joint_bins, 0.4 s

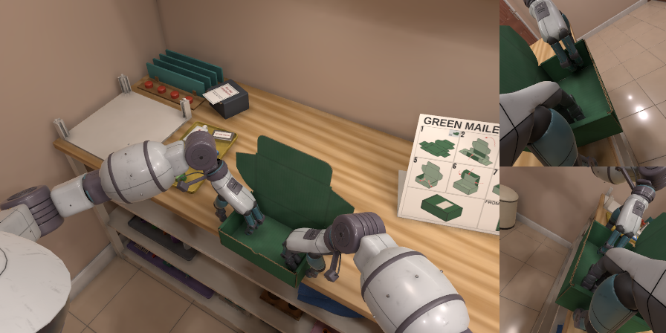R joints 95 50 -82 105 93 -55 -36, 655 -110 838, 0 -5 -100, 11 99 -5, 25, tips 23 42 151, 30 86 154, 6 89 154. L joints 73 40 -49 99 77 -77 -38, 690 126 827, -2 10 -99, -15 98 10, 59, tips 21 -19 153, 30 -100 154, 6 -98 154. Torso joints 437. Base. Camera 156 -316 1770, 56 40 -72, 55 -84 -4

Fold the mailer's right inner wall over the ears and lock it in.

128 128 128 128 128 128 128 13 129 136 125 128 123 127 129 124 127 128 128 128 128 128 128 128 125 128 128 128 128 132 128 128 128 128 128 128 128 128
